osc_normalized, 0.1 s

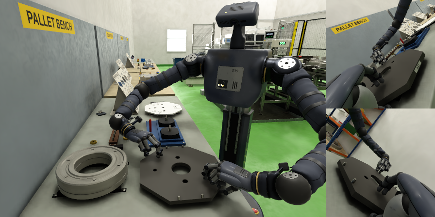R 546 -127 32, 2 57 -82, 2 82 57, 49, tips 15 15 124, 24 79 125, 6 79 125, -10 40 66, -22 39 59. L 553 134 32, -2 -57 -82, 1 82 -58, 48, tips 15 -15 124, 23 -79 125, 6 -78 125, -10 -40 66, -21 -40 59. Base. Camera 1060 313 463, -75 -57 -32, -61 80 0

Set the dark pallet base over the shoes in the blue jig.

[0.004, 0.009, 0.000, 0.000, 0.000, 0.000, -0.02, 0.000, 0.000, 0.000, 0.000, 0.000, 0.000, 0.000, 0.000, 0.000, 0.000, 0.000, 0.000, 0.000, 0.000, 0.000, -0.003, -0.014, -0.001, 0.000, 0.000, 0.000, -0.02, 0.000, 0.000, 0.000, 0.000, 0.000, 0.000, 0.000, 0.000, 0.000, 0.000, 0.000, 0.000, 0.000, 0.000, 0.000, 0.000, 0.000, 0.000]
